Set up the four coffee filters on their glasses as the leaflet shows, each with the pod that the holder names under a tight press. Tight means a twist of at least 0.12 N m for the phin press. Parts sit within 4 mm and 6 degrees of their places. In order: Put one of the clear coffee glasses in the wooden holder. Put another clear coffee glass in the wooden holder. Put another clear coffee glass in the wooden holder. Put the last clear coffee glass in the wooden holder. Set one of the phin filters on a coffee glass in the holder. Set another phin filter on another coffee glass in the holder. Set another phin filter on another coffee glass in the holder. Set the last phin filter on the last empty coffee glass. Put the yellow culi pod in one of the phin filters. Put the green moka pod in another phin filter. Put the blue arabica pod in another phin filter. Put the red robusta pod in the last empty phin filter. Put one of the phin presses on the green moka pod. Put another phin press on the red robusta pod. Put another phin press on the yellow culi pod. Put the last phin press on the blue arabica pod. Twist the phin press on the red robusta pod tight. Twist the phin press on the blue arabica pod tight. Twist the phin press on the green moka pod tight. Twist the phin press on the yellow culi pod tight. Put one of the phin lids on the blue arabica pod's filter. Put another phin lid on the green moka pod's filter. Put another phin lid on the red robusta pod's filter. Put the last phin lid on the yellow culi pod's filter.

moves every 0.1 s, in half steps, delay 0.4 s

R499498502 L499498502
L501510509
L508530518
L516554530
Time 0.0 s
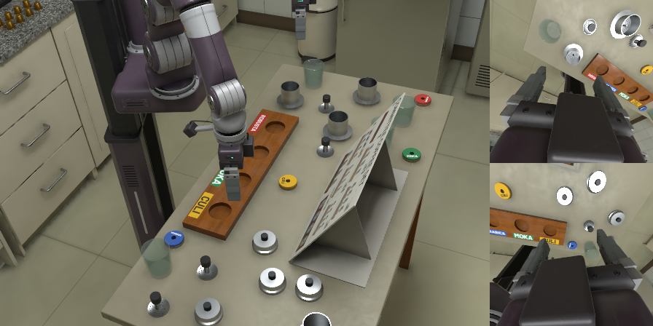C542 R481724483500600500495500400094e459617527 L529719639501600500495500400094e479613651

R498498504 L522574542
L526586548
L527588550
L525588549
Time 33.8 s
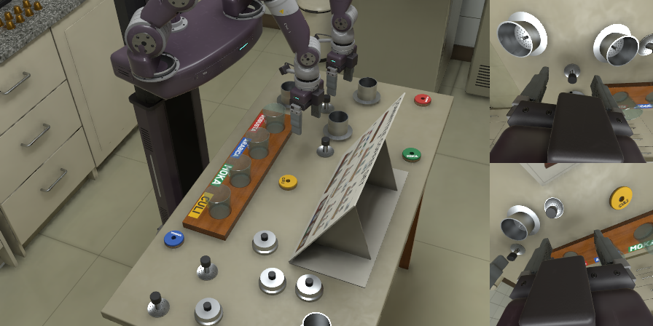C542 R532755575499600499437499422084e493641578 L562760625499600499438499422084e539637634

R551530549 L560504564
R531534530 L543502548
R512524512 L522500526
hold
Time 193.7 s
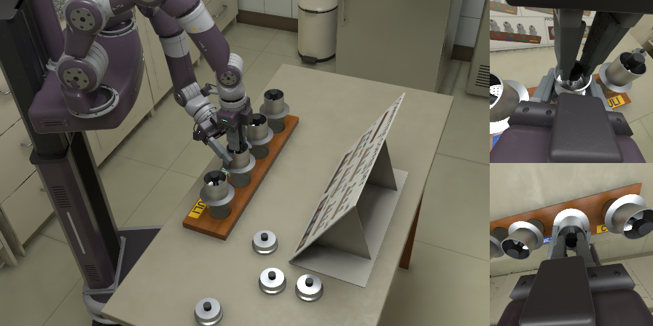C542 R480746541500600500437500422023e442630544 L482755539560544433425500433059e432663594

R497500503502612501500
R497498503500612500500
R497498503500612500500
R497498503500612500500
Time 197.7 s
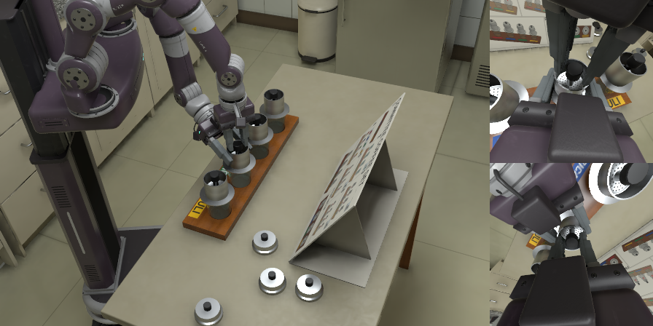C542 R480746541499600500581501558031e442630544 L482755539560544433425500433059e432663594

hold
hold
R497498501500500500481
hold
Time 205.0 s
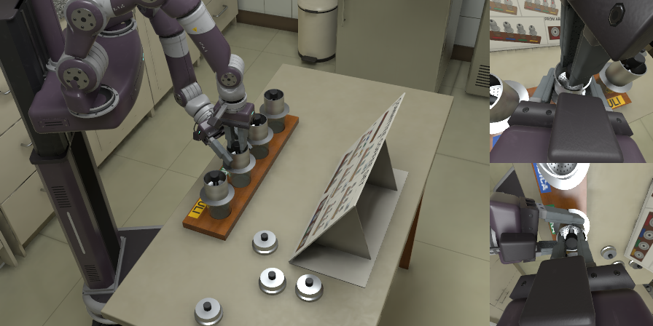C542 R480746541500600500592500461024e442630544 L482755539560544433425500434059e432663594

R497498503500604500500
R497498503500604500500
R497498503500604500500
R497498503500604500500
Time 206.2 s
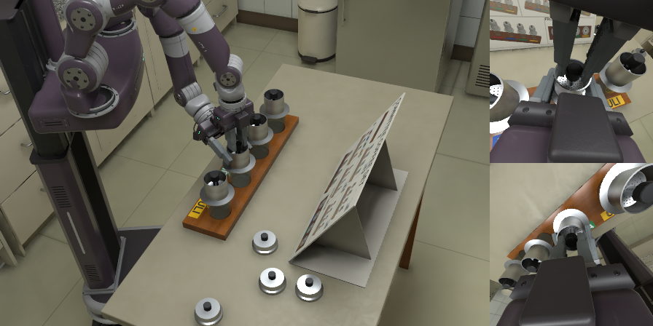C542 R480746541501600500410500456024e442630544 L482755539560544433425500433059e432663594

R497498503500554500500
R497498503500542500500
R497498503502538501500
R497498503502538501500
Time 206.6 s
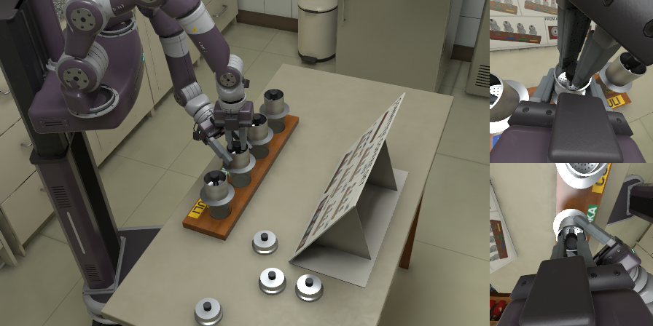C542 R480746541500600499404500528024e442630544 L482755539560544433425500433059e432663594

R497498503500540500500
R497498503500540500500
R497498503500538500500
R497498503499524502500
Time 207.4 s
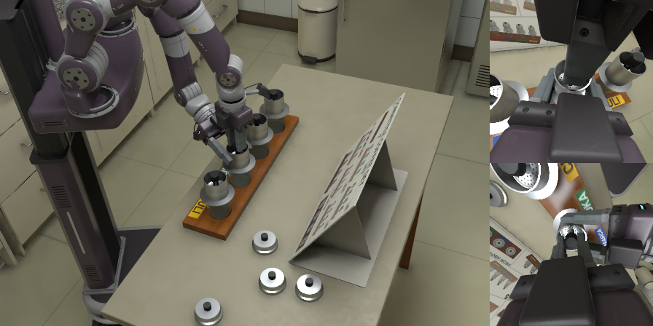C542 R480746541500600500436500577024e442630544 L481755539559544433425500434059e432663594

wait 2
R497498501500510500500
R497498501500518500500
R497498503500514500500
hold
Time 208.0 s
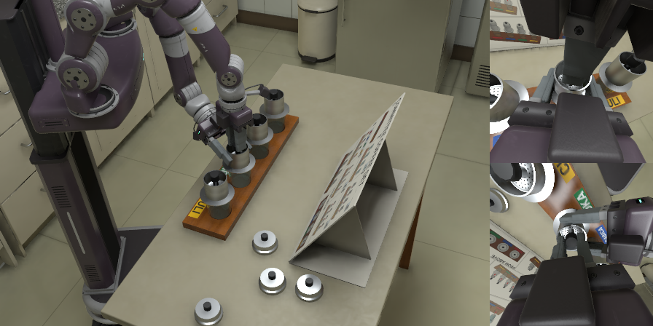C542 R480746541500600499437500578023e442630544 L481755539560544433425500434059e432663594

hold
R497498501500506500500
R497498501500510500500
R497498503500512500500
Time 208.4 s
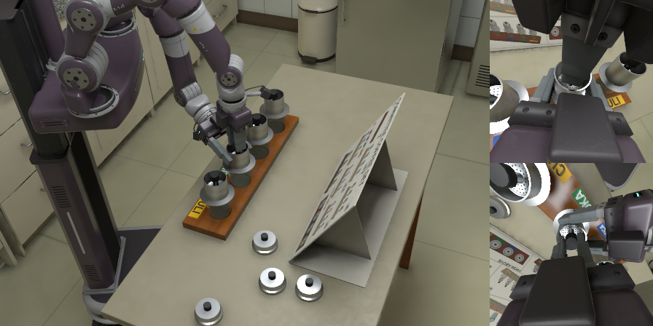C542 R480746541500600499444500583023e442630544 L481755539560544433425500434059e432663594

R497498503500512500500
hold
hold
hold
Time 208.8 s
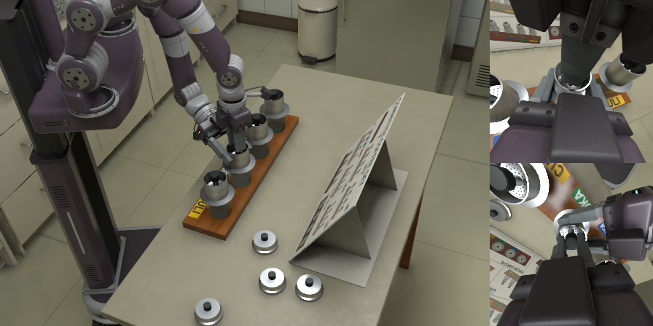C542 R480746541500600500449500586023e442630544 L481755539559544433425500434059e432663594

R497498503500502500510
R497498503500502500508
hold
R499498502
hold
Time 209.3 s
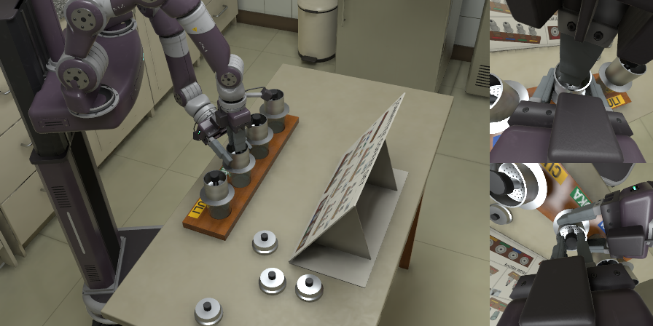C542 R480746541500600500451500587023e442630544 L481755539559544433425500434059e432663594

hold
R497486501
R497462501
R498448499500478500500
R498446495500438500500
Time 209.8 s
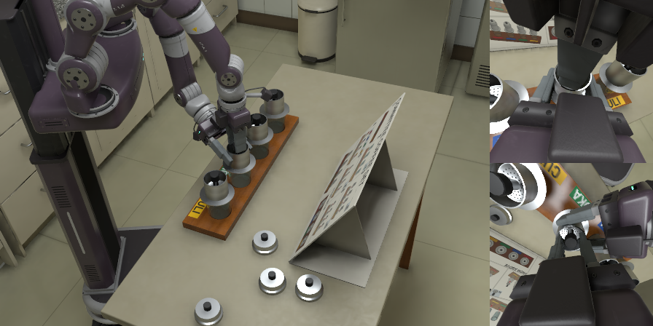C542 R480746541500600500452500588031e442631544 L482755539560544433426500433059e432663594

R496456490500410500505
R495468485500398500500
R495478481499394502500
R496480479499392502500
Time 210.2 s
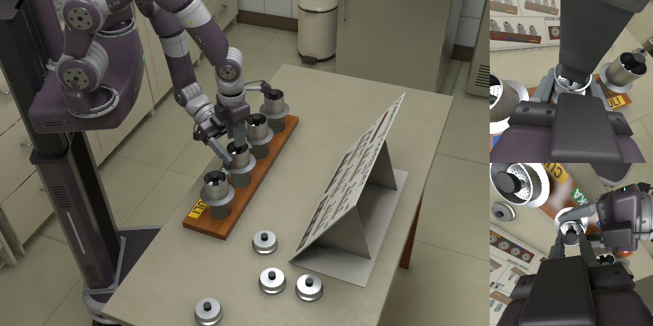C542 R480739541500600500442500581031e437625544 L482755539560544433426500433059e432663594

R496482479500392500500 L497496501500500500523
R494482478500392500500
R492484477499392502500
R492484477499392502500
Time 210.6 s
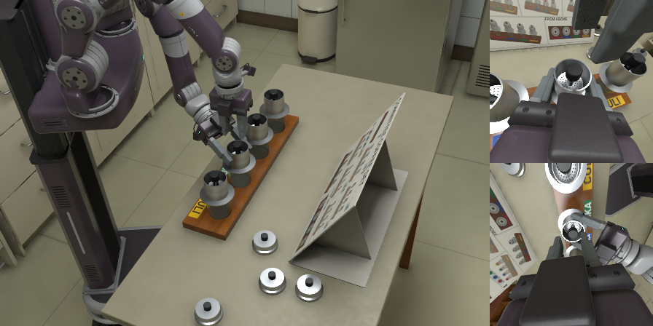C542 R479732537500600500402500518036e434622542 L482755539560544433426500433059e432663594

R494486478500392500500 L499486502
R492486477500392500500 L498464504
R493486475499392502500 L494438498
R493488475499392502500 L491414485
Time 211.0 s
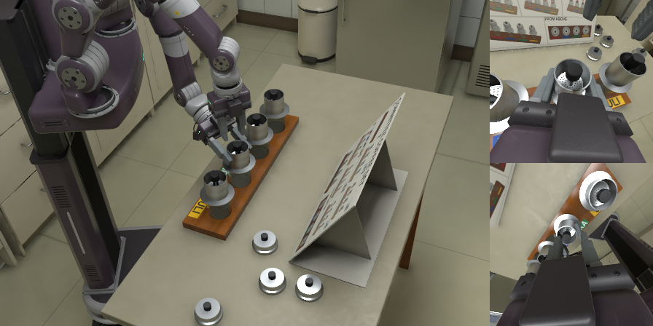C542 R478729531500600500419500442036e431620540 L481755539560544433425500433063e432663594

R495488476500392500500 L481420462
R493488475498392499500 L468448430
R493488475498392499500 L459476407
R494488474500392500500 L455492399500502500500
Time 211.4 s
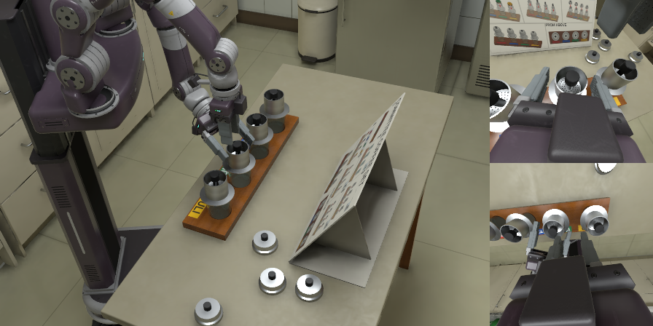C542 R477726526500600500486500401036e430619538 L481745538560544433426500433082e429652596

R496486474500392500500 L461504412
R495488476500392500500 L469516439
R494486478498392499500 L479518467
R494486478498392499500 L489508489
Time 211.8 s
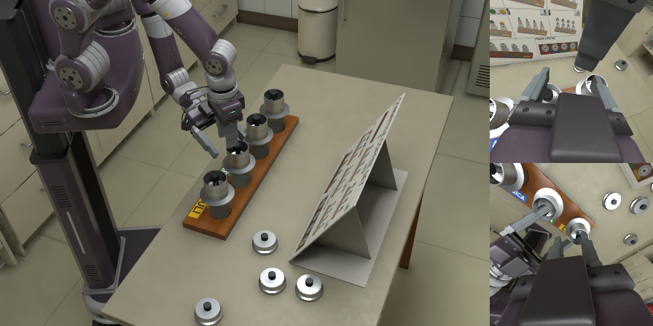C542 R476724520500600500562500421036e428619535 L474736522560544433426500433082e420650588

R492486477500392500500
R493488475500394500500 L499498502
R494488474500402500500
R492486468500418500500 L499498502
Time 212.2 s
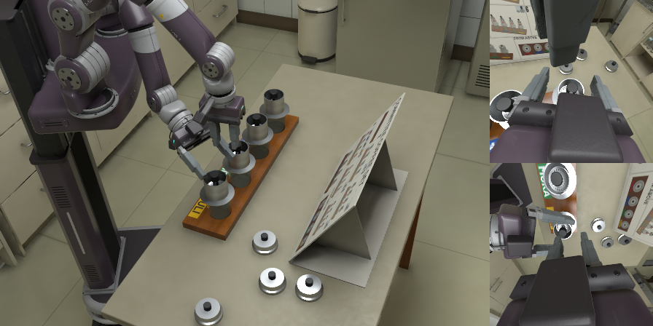C542 R475722514500600500600500490036e427618533 L469739510559545433425500434082e417655583

R493486475498446499500
R496492488498476499500
hold
R498498504500500500500
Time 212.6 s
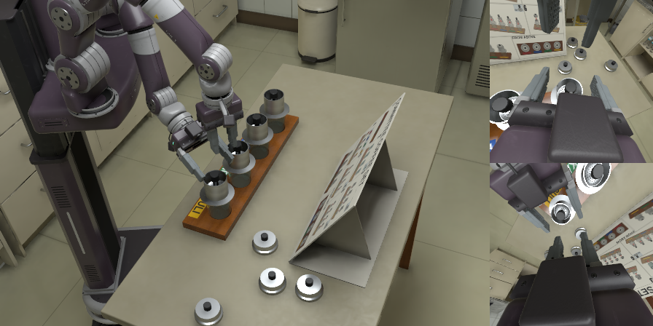C542 R474719509500600501579500561036e426617531 L469739510559544433425500434082e417655583

hold
R497498501
hold
hold
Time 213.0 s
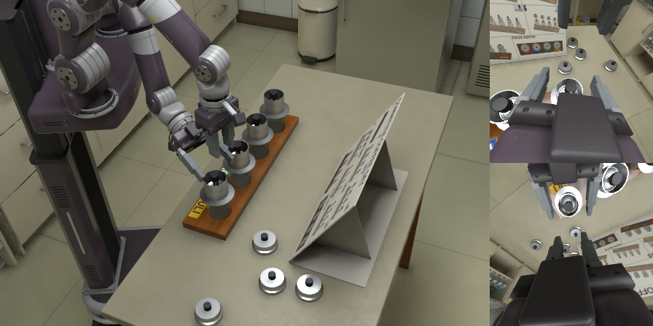C542 R473718506500600500568500573036e425617530 L469739510559544433425500434082e417655583

hold
R492518510500498500500 L493518501499502497500
R484542517 L491540501
R477566525500496500500 L493554501498502499500
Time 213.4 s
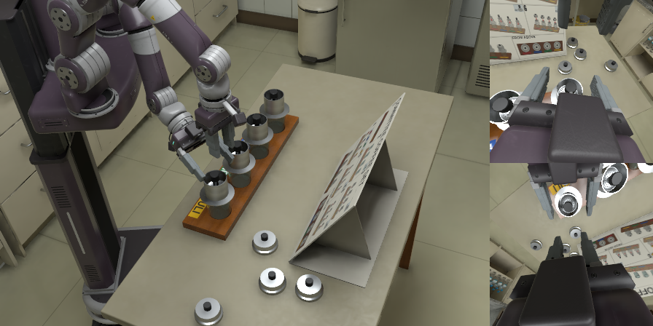C542 R473718506500600500568500573036e425617530 L469739510559544433425500434082e417655583

R471578529498494499500 L496556500
R473570528499494497500 L497548503
R478550521 L497532503
R486526512 L497514503
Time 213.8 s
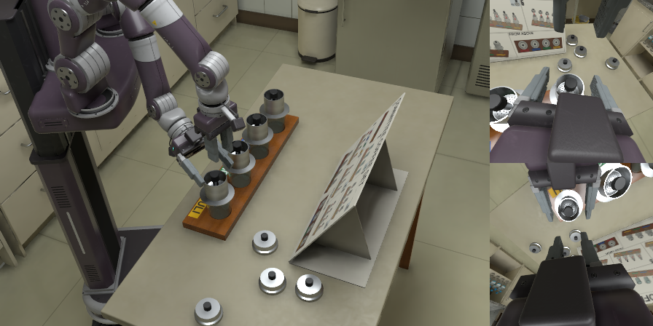C542 R471727509500600500567500575036e428620530 L468746510559543432424500435082e418661581

R493506506500500500500 L497504503
hold
L499498502500500500471
R499498502
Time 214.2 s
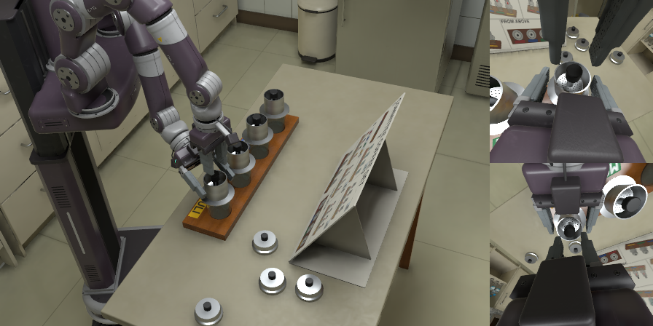C542 R467739513501600500565500576036e431624529 L468754510559543432424500435082e419668579

hold
hold
hold
hold
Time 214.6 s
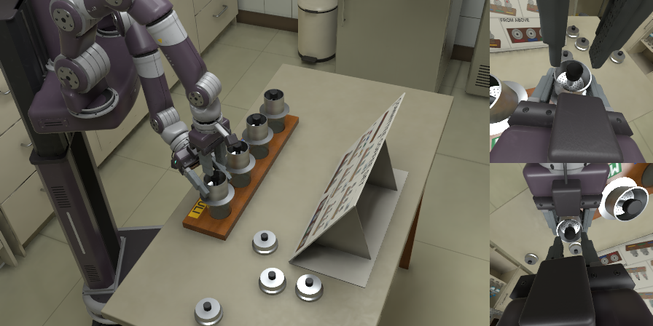C542 R467739513500600500565500576036e431624529 L468755510559543432424500435060e419668579

L497498503500500500490
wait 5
R493512501
R491526501
R493528501
R495522502
R497512503
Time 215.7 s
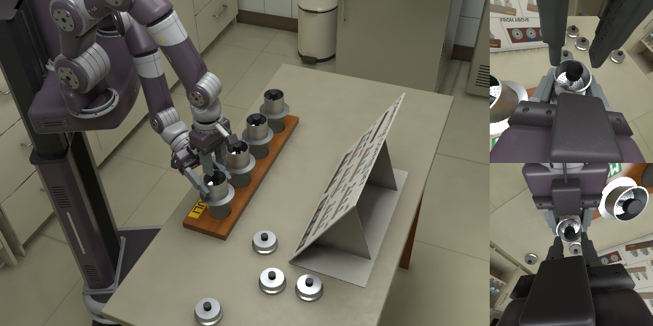C542 R467739513500600500565500576036e432625529 L468755510559543432424500435060e419668579

hold
hold
R499496502500500500476
hold
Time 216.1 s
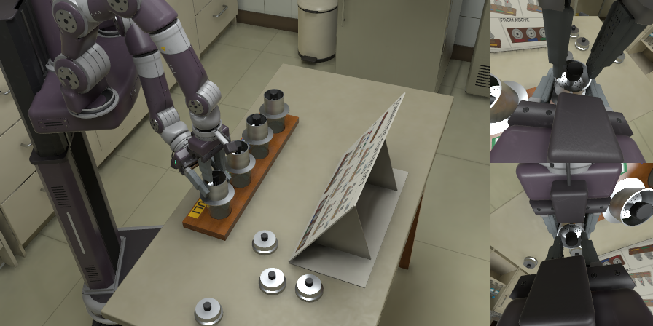C542 R466745513500600500565500576036e434628528 L468755510559543432424500435060e419668579

hold
R497498501
R497498501500508500500
R499498502500546500500
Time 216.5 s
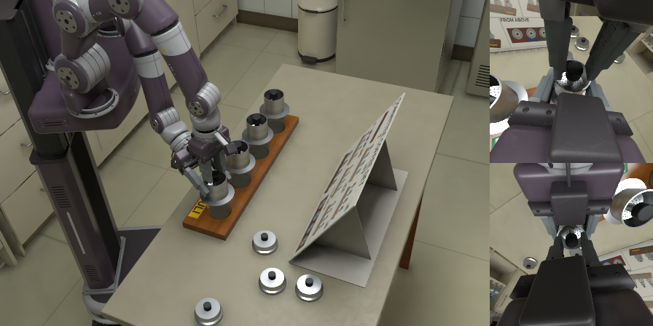C542 R466745513500600500565500576024e434628528 L468755510559543432424500435060e419668579

R499498502498586499500
R499498502498606499500
R497498501500610500500
R497498501500610500500
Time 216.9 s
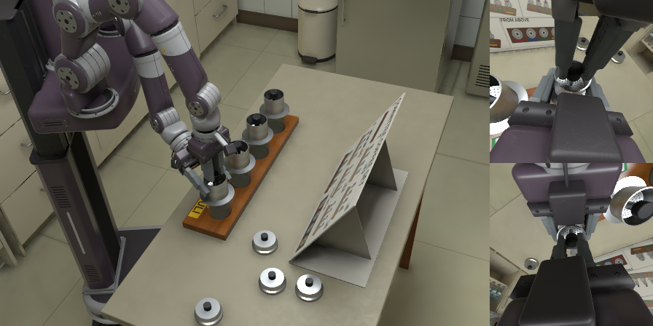C542 R466745513500600500575500566024e434628528 L468755510559543432424500435060e419668579

R497498501499610502500
R497498503499610502500
R497498503500610500500
R495498502500610500500
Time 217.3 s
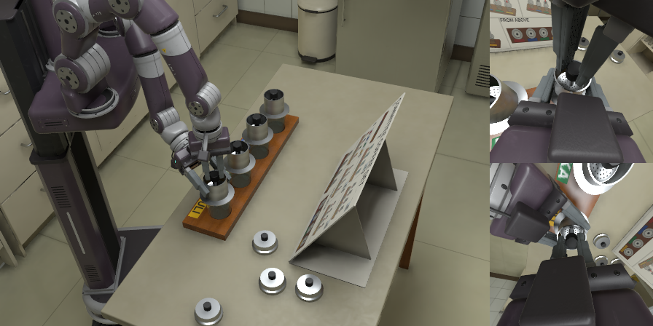C542 R466745513500600500600500492024e434628528 L468755510559543432424500435060e419668579

R495498502502610501500
R497498503502610501500 L499498502
R497500503501610503500
R497500503499610502500
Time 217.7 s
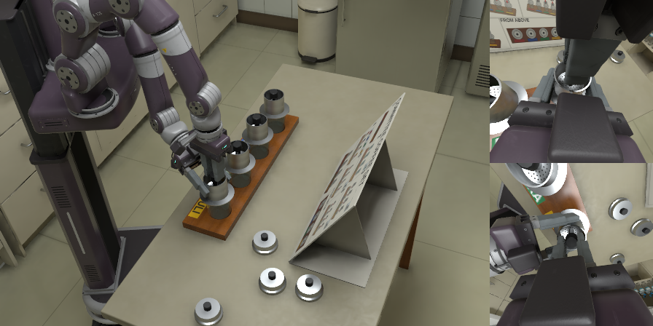C542 R466745513500600500562499422024e434628528 L468755510559543432424500435060e419668579

R495498502500610500500
R495498502500610500500
R495500502500612500500
R496500505500610500500
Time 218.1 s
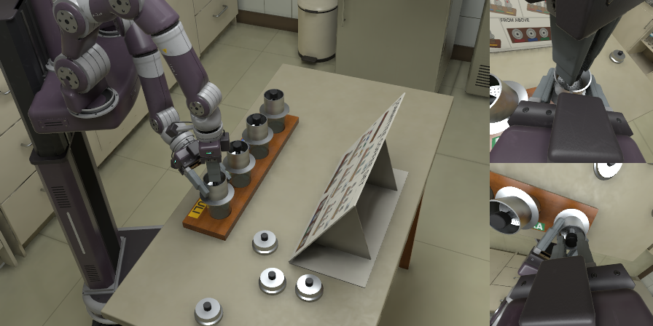C542 R466745512500600500485500401024e435628528 L468755510559543432424500435060e419668579

R496500505500610500500
R496500505502610501500
R497500503502610501500
R497500503500610500500
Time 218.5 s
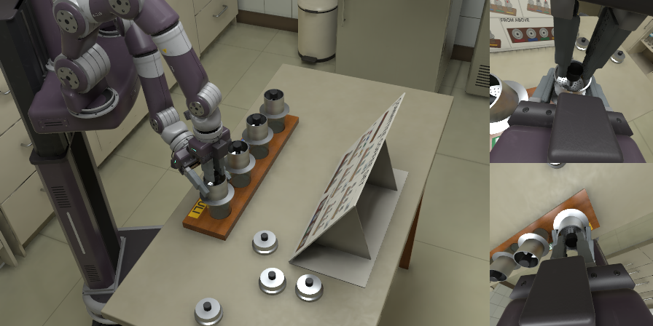C542 R466745512500600500417500444024e434628528 L468755510559543432424500435060e419668579

R496500505500610500500
R498500506500610500500
R498500504500610500500
R498500504500610500500
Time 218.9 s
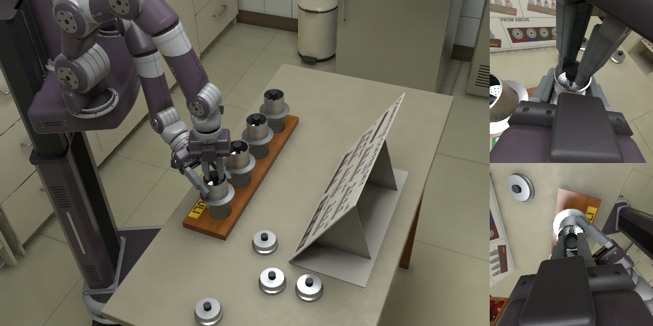C542 R466745512500600500403500522024e434628527 L468755510559543432424500435060e419668579

R498500504500610500500
R498500504500610500500
R499500502500604500510
R499500502500566500507
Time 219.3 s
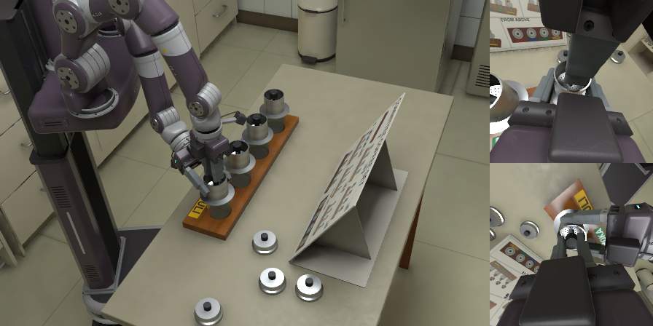C542 R466745512500600500450500587024e434628527 L468755510559543432424500435060e419668579

hold
hold
R497496503498492499500
R497496503498454499500
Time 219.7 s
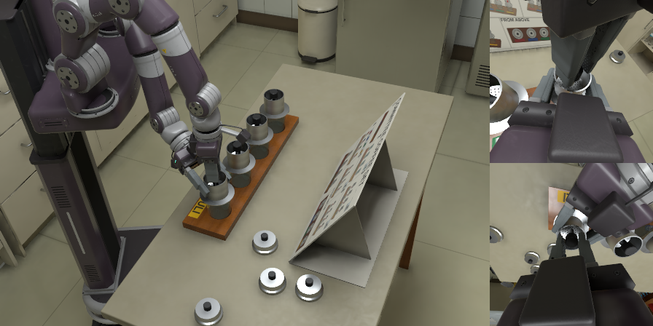C542 R466746513500600500517500599032e435628527 L468755510559543432424500435060e419668579

R499498502500412500500
R499498502500390500500
R499498502500386500500
R497498501500388500500
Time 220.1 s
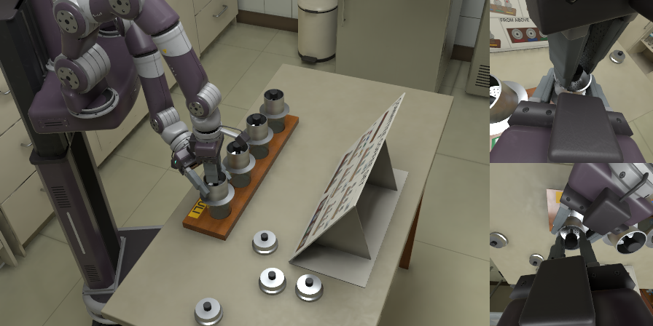C542 R466746513500600500504500600031e434628528 L468755510559543432424500435060e419668579

R497498501502388501500
R497498503502388501500
R498498504500388500500
R499498502501388498500
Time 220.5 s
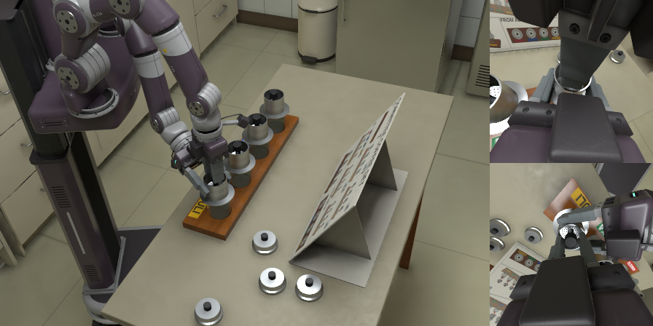C542 R466746513500600500429500571031e435628528 L468755510559543432424500435060e419668579

R497498501500388500500
R497498501500388500500
R497498503500388500500
R499498502500388500500
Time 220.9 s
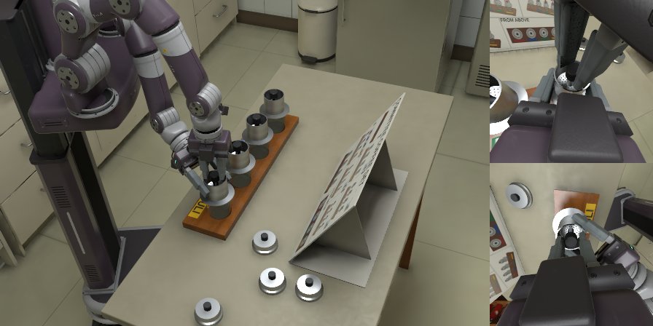C542 R466746513500600500400500495031e435628527 L468755510559543432424500435060e419668579

R499498502500388500500
R497498501500388500500
R497498503500388500500
R497498503500388500500
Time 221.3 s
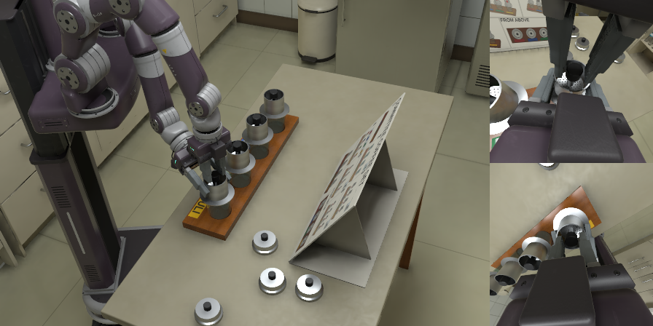C542 R466746513500600500437500422031e435628527 L468755510559543432424500435060e419668579

R497498501500388500500
R497498501500388500500
R499498502500396500500
R499498502500434500500
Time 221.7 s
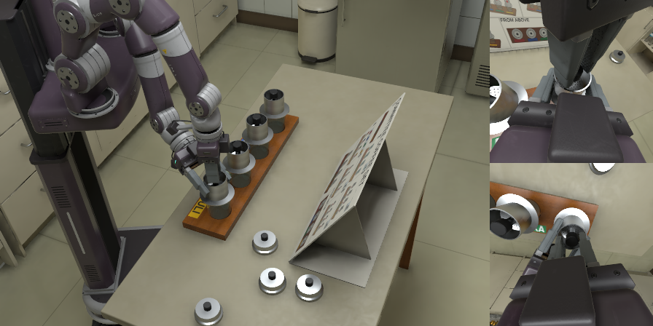C542 R466746513500600500515500401031e435628527 L468755510559543432424500435060e419668579

hold
hold
hold
R497498503498500499481
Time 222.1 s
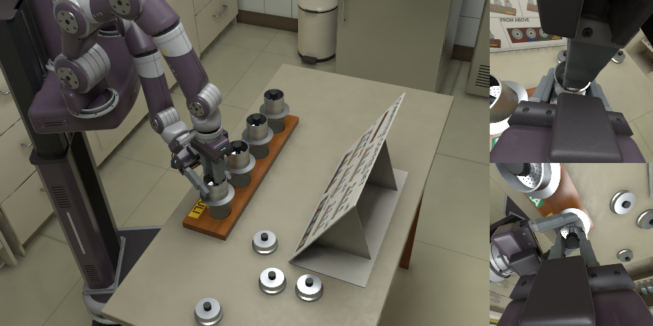C542 R466746513500600500575501434031e435628527 L468755510559543432424500435060e419668579

hold
R497498503500500500500
hold
R497498501500524500500
R497498503500570500500
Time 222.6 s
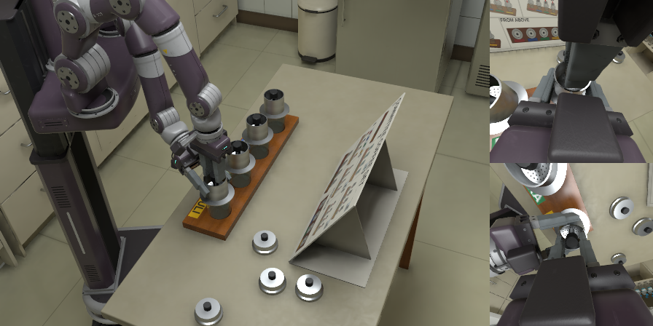C542 R466746513500600500576500435023e435628528 L468755510559543432424500435060e419668579

R497498503500602500500
R497498503500610500500
R497498503500612500500
R497498503500612500500
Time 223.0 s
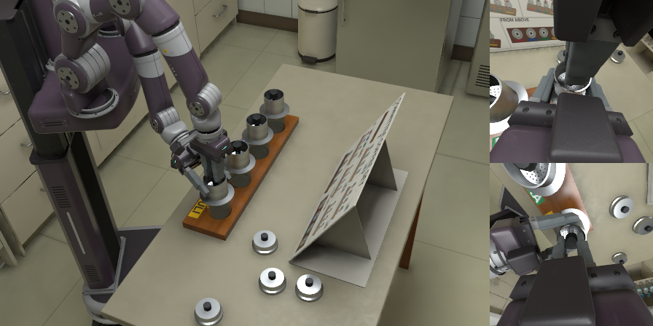C542 R466746512500600500566500425023e435628527 L468755510559543432424500435060e419668579

R497498503500612500500
R497498503500612500500
R497498503500612500500
R497498503500612500500
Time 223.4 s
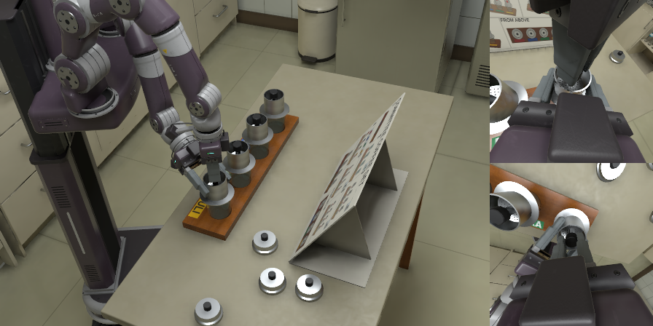C542 R466746513500600500490500400023e435628527 L468755510559543432424500435060e419668579

R497498503500612500500
R497498503500612500500
R497498503500612500500
R498498504500612500500
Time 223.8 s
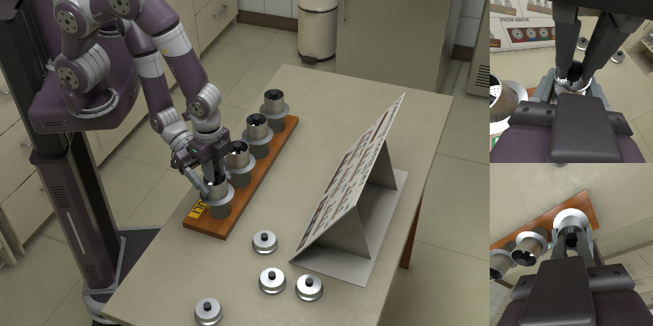C542 R466746512500600500420500440023e435628527 L468755510559543432424500435060e419668579

R498498504500612500500
R497498503500612500500
R497498503500612500500
R497498503500612500500
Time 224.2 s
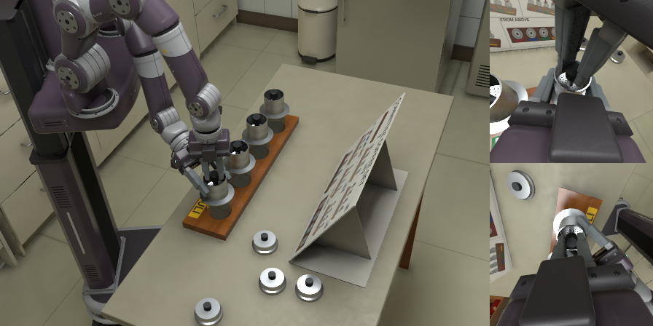C542 R466746512500600500402500520023e435628527 L468755510559543432424500435060e419668579

R498498504500612500500
R498498504500612500500
R498498504500588500510
R497498503500542500508
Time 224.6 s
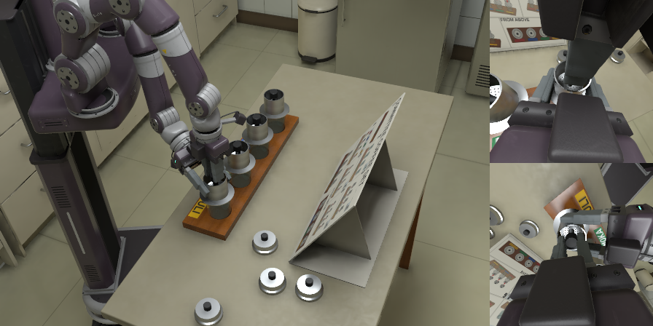C542 R466746513500600500449500586023e435628527 L468755510559544432424500435060e419668579

R497498501500510500500
hold
R499498502500474500500
R499498502500432500500
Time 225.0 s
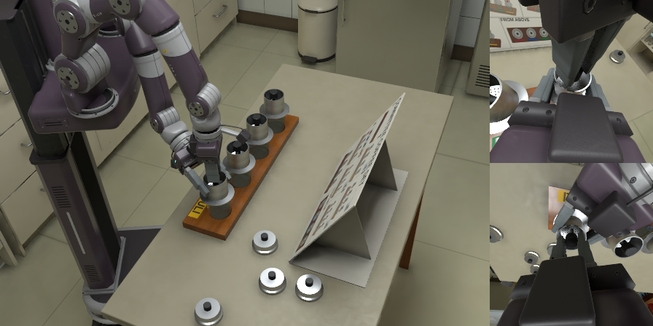C542 R466746513500600500516500599033e435628528 L468755510559544432424500435060e419668579

R499498502500400500500
R499498502500390500500
R497498503500390500500
R497498503500390500500
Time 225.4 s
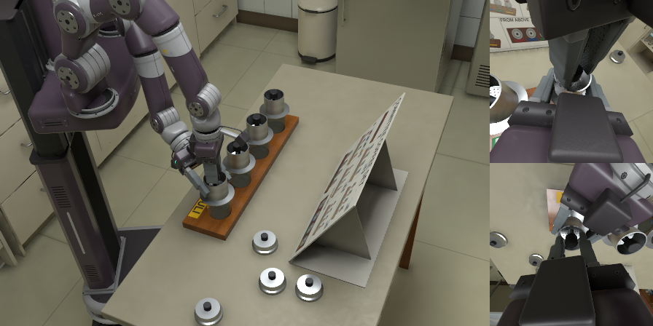C542 R466746513500600500504500600031e435628527 L468755510559544432424500435060e419668579

R497496501500390500500
R499496502502390501500
R499498502502390501500
R497500501500390500500
